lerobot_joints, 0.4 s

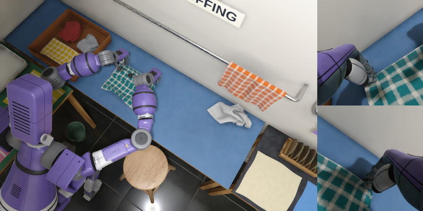R joints 125 41 -81 77 59 -66 45, 723 -230 809, 4 -1 -100, 100 -9 4, 0, tips 15 38 125, 22 49 125, 6 51 126, -13 47 122. L joints 119 3 -67 55 42 -74 44, 737 -30 809, 4 0 -100, -100 8 -4, 0, tips 16 -39 125, 22 -52 126, 6 -50 126, -13 -47 122. Torso joints 218. Base. Camera 159 -567 2126, 31 17 -93, 49 -87 1
{"right_j1.pos": 125.1, "right_j2.pos": 41.2, "right_j3.pos": -81.1, "right_j4.pos": 76.9, "right_j5.pos": 59.1, "right_j6.pos": -66.1, "right_j7.pos": 44.6, "right_grip.pos": 0, "right_thumb_x.pos": 14.5, "right_thumb_y.pos": 37.8, "right_thumb_z.pos": 124.5, "right_index_x.pos": 21.5, "right_index_y.pos": 49.4, "right_index_z.pos": 125.4, "right_middle_x.pos": 5.9, "right_middle_y.pos": 50.7, "right_middle_z.pos": 126.0, "right_ring_x.pos": -12.7, "right_ring_y.pos": 47.0, "right_ring_z.pos": 121.8, "left_j1.pos": 119.4, "left_j2.pos": 3.4, "left_j3.pos": -66.7, "left_j4.pos": 55.5, "left_j5.pos": 42.1, "left_j6.pos": -73.9, "left_j7.pos": 43.6, "left_grip.pos": 0, "left_thumb_x.pos": 15.9, "left_thumb_y.pos": -39.0, "left_thumb_z.pos": 125.0, "left_index_x.pos": 21.5, "left_index_y.pos": -51.9, "left_index_z.pos": 126.1, "left_middle_x.pos": 5.7, "left_middle_y.pos": -49.7, "left_middle_z.pos": 126.3, "left_ring_x.pos": -12.9, "left_ring_y.pos": -47.2, "left_ring_z.pos": 121.7, "t1.pos": 218.0, "forward.pos": 0.0, "left.pos": 0.0, "turn_left.pos": 0.0}

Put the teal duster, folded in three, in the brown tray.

{"right_j1.pos": 126.6, "right_j2.pos": 44.5, "right_j3.pos": -79.6, "right_j4.pos": 84.0, "right_j5.pos": 56.1, "right_j6.pos": -67.6, "right_j7.pos": 48.2, "right_grip.pos": 0, "right_thumb_x.pos": 20.0, "right_thumb_y.pos": 75.6, "right_thumb_z.pos": 103.7, "right_index_x.pos": 18.3, "right_index_y.pos": 26.1, "right_index_z.pos": 113.4, "right_middle_x.pos": 4.9, "right_middle_y.pos": 37.4, "right_middle_z.pos": 119.0, "right_ring_x.pos": -12.7, "right_ring_y.pos": 46.9, "right_ring_z.pos": 121.8, "left_j1.pos": 120.3, "left_j2.pos": 6.6, "left_j3.pos": -66.1, "left_j4.pos": 64.2, "left_j5.pos": 39.5, "left_j6.pos": -76.7, "left_j7.pos": 47.2, "left_grip.pos": 0, "left_thumb_x.pos": 20.3, "left_thumb_y.pos": -78.3, "left_thumb_z.pos": 103.2, "left_index_x.pos": 18.4, "left_index_y.pos": -26.2, "left_index_z.pos": 113.2, "left_middle_x.pos": 4.8, "left_middle_y.pos": -36.1, "left_middle_z.pos": 118.2, "left_ring_x.pos": -12.9, "left_ring_y.pos": -47.2, "left_ring_z.pos": 121.7, "t1.pos": 218.1, "forward.pos": 0.0, "left.pos": 0.0, "turn_left.pos": 0.0}
